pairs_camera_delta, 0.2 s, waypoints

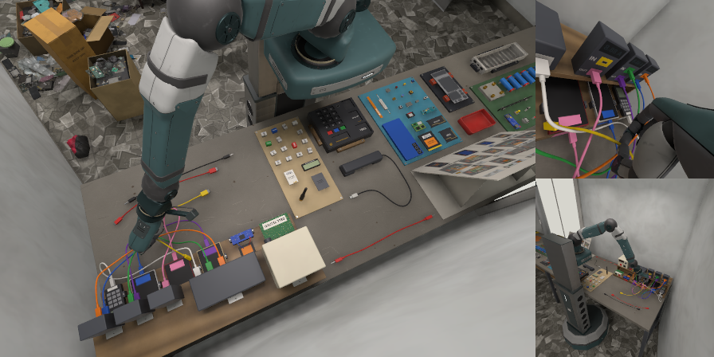R -312 168 748, -15 29 94, -57 76 -32, 0, tips 17 37 105, 20 48 106, 6 45 63. Base. Camera 1690, 3 -38 -93

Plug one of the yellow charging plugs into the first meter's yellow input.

position x=+3 y=-6 z=-15 rotation rx=-0.1 ry=+0.0 rz=-0.1 grip=+1 thumb thumb_x=+1 thumb_y=+10 thumb_z=-5 index index_x=+2 index_y=-9 index_z=-6 middle middle_x=+0 middle_y=+0 middle_z=+0 | base forward=+0 left=+0 turn_left=+0.0
